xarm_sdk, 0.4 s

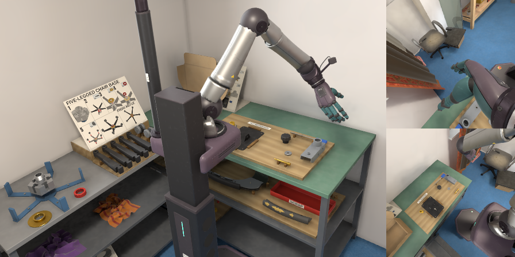R 501 -365 1142, 59 -47 -65, -80 -47 -38, 96, tips 15 -12 123, 21 106 124, 4 106 125, -13 107 122, -28 104 102. Base. Camera -884 -801 1853, 63 60 -49, 64 -76 -9
arm.set_servo_cartesian([500.9, -364.8, 1141.9, -149.7, -40.8, -80.5])
arm.set_gripper_position(850)
arm.move_thumb(14.9, -12.1, 123.1)
arm.move_index(21.1, 105.7, 124.2)
arm.move_middle(3.9, 106.4, 125.3)
arm.move_ring(-12.5, 106.7, 121.6)
arm.move_little(-28.2, 104.4, 102.2)
base.move(0.0, 0.0, 0.0)

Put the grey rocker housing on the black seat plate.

arm.set_servo_cartesian([617.3, -385.2, 1120.9, -145.9, -45.0, -53.4])
arm.move_thumb(14.9, -12.0, 123.1)
arm.move_index(21.1, 105.6, 124.2)
arm.move_middle(3.9, 106.3, 125.3)
arm.move_ring(-12.6, 106.7, 121.6)
base.move(-0.2, 0.1, 0.0)
